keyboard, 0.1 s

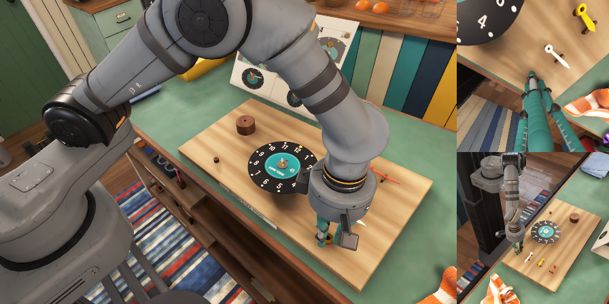R 135 553 277, 0 100 1, 82 -1 57, 21. Base. Camera 1452, -10 70 71, 99 14 0

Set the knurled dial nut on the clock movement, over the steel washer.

> a3 r12 w5 q1 l3 x21
